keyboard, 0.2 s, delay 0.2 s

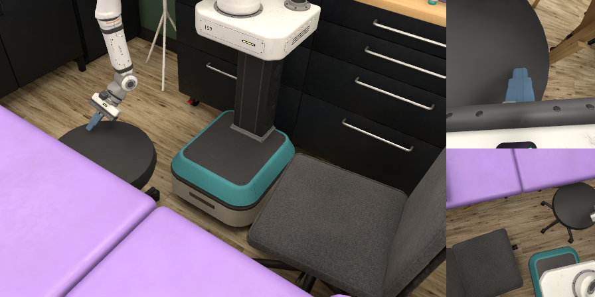R -453 1019 1151, -60 66 -45, -79 -45 41, 0. Camera 1562, 3 69 72, 100 -4 0

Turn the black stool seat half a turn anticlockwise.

> a12 s14 q1
